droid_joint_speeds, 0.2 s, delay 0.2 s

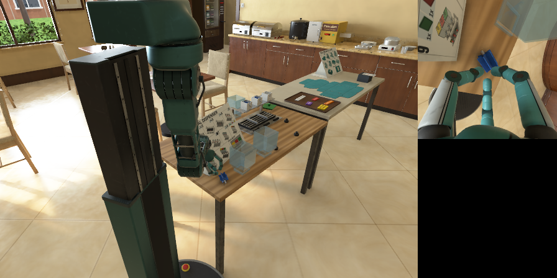R joints -105 9 74 5 -49 120, 27 430 819, 42 28 -86, 84 -48 26, 17, tips 0 -17 153, 15 8 152, -15 9 153. Torso joints 798. Base. Camera 378 -536 1613, -32 80 -51, 93 37 -2

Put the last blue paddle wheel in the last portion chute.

[0.01, 0.03, -0.09, 0.01, 0.05, -0.02, 0.88, 0.000, 0.000, 0.000, 0.000, 0.000, 0.000, 0.000, 0.000, 0.000, 0.000, 0.000, 0.000, 0.00]
